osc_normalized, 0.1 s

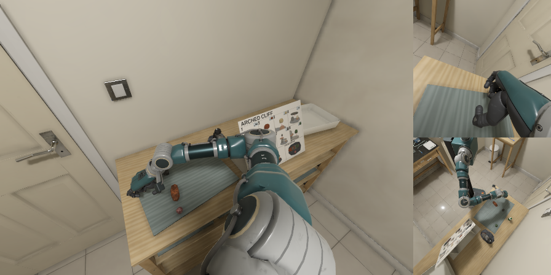R 473 -214 76, -2 0 -100, 72 70 -1, 29, tips 16 17 107, 16 77 107, 6 44 74, -10 40 66, -21 39 60. Base. Head -57 41. Camera 98 -76 671, 41 -63 -66, -84 -54 0

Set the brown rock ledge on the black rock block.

[-0.002, 0.005, -0.017, -0.005, 0.008, 0.010, 0.40, 0.000, 0.000, 0.000, 0.000, 0.000, 0.000, 0.000, 0.000, 0.000, 0.000, 0.000, 0.000, 0.000, 0.000, 0.000, 0.000, 0.000, 0.000, 0.000, 0.000]
